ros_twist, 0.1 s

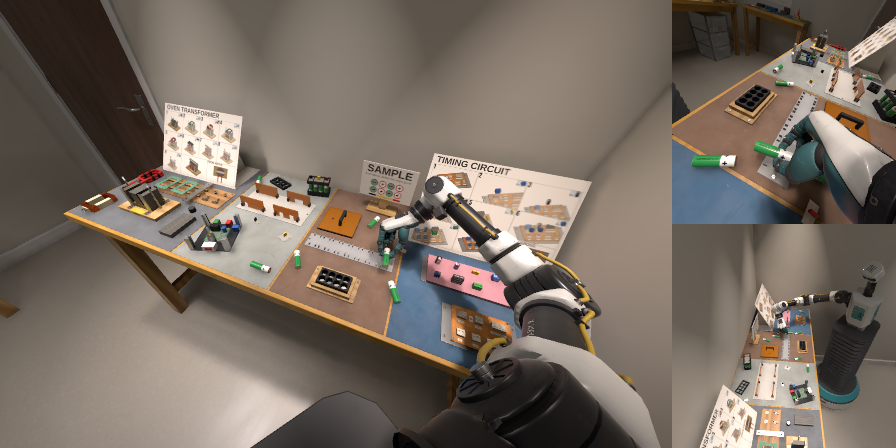R 405 -424 48, -27 31 -91, 70 71 3, 4, tips 15 33 124, 16 61 125, 7 44 64, -10 41 57, -21 41 52. Base. Head -30 38. Camera 106 -49 567, 63 -39 -67, -50 -87 4

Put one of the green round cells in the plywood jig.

twist: {linear: {x: -0.004, y: 0.031, z: 0.024}, angular: {x: -0.02, y: -0.44, z: 0.53}}
gripper: {position: 0.000}
thumb: {thumb_x: 0.000, thumb_y: 0.000, thumb_z: 0.000}
index: {index_x: 0.000, index_y: 0.000, index_z: 0.000}
middle: {middle_x: 0.000, middle_y: 0.003, middle_z: -0.013}
ring: {ring_x: 0.000, ring_y: 0.000, ring_z: 0.000}
little: {little_x: -0.003, little_y: 0.010, little_z: -0.009}
cmd_vel: {linear: {x: 0.000, y: 0.000}, angular: {z: 0.00}}
head: {pan: 0.00, tilt: 0.00}
